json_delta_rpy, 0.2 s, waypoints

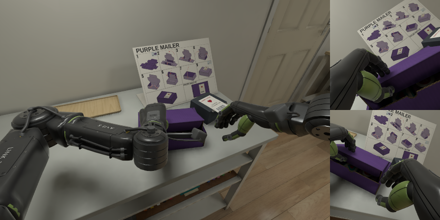R 451 -72 145, 3 42 -91, 88 43 22, 26, tips 15 26 124, 21 67 125, 4 67 125, -13 68 122, -28 70 109. L 481 116 113, 54 5 -84, -80 -30 -53, 27, tips 14 -24 125, 21 -65 125, 4 -68 126, -12 -72 121, -28 -79 109. Base. Head 13 37. Camera 105 19 463, 77 18 -61, 22 -97 0

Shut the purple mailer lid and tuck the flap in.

{"right": {"position": {"x": -0.9, "y": -3.0, "z": 6.0}, "rotation": {"roll": 0.0, "pitch": 0.9, "yaw": -0.1}, "grip": 0.28, "thumb": {"thumb_x": -0.9, "thumb_y": -1.1, "thumb_z": -0.1}, "index": {"index_x": -0.2, "index_y": 0.2, "index_z": 0.0}, "middle": {"middle_x": 0.0, "middle_y": 0.1, "middle_z": 0.1}, "ring": {"ring_x": 0.0, "ring_y": -0.6, "ring_z": -0.1}, "little": {"little_x": -0.2, "little_y": 0.2, "little_z": 0.0}}, "left": {"position": {"x": -2.2, "y": -0.5, "z": -8.9}, "rotation": {"roll": -2.6, "pitch": 7.1, "yaw": -0.2}, "grip": 0.14, "thumb": {"thumb_x": 0.4, "thumb_y": -3.7, "thumb_z": 0.0}, "index": {"index_x": -0.1, "index_y": 1.8, "index_z": 0.2}, "middle": {"middle_x": 0.0, "middle_y": 3.5, "middle_z": -0.8}, "ring": {"ring_x": 0.0, "ring_y": -0.2, "ring_z": -0.6}, "little": {"little_x": 0.0, "little_y": 0.2, "little_z": 0.0}}, "base": {"forward": 0.0, "left": -0.1, "turn_left": 0.0}, "head": {"pan": 0.9, "tilt": 0.4}}
